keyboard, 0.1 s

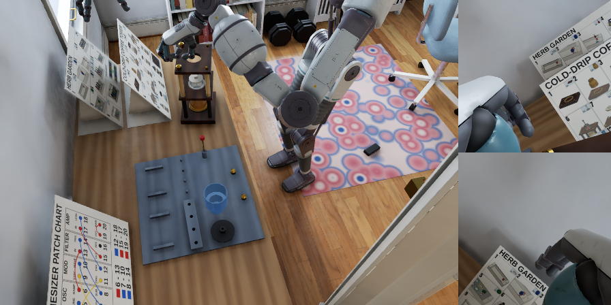R -441 700 1150, 0 100 0, -91 0 -41, 119, tips 21 -14 152, 30 130 154, 6 130 155. L -190 827 1035, -5 100 -4, 96 6 27, 15, tips 24 -33 133, 26 -84 135, 9 -54 92. Base. Camera 1162, 0 80 60, 100 1 0

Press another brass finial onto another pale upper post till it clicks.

L> d5 r1 s6
